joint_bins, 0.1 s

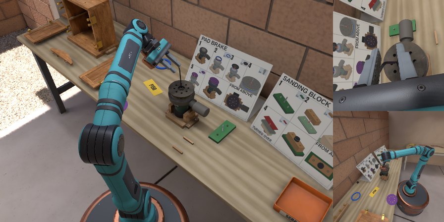R joints -30 -15 104 -51 103 -60, 486 48 320, 19 -76 -62, -96 -1 -28, 26. Base. Camera -327 -559 1084, 54 45 -71, 60 -80 -5

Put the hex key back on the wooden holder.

121 125 141 108 124 123 64 128 128 128
